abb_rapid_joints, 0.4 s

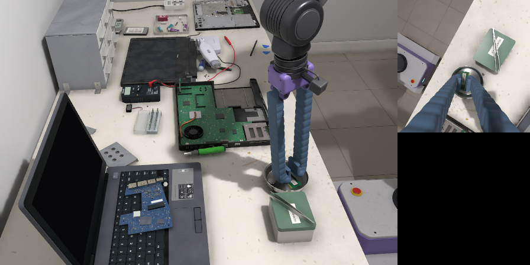R joints -27 53 88 0 47 -86, 676 337 50, -13 -6 -99, 91 39 -14, 14. Torso joints 193. Camera 930 1051 748, -3 -78 -62, -100 6 -2
MoveAbsJ [-27.4,53.2,88.3,0.3,46.7,-86.2], vmax, fine, tool0;
g_MoveTo 14.0;
Set_torso [193.3];

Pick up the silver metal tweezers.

MoveAbsJ [-27.4,51.7,88.2,0.3,48.4,-86.2], vmax, fine, tool0;
